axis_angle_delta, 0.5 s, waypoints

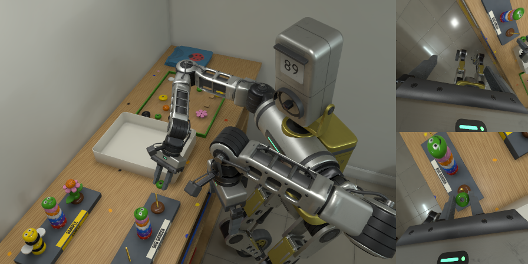R 449 -126 150, 42 27 -87, 54 -84 0, 31. L 358 186 400, 0 0 -100, 0 -100 0, 110. Base. Camera 563 589 1069, -24 -69 -69, -95 33 1

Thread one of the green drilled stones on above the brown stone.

right position: 2.2 1.3 -0.8; gripper: 2.3
left position: 0.0 0.0 0.0
base: 0.0 0.0 0.0
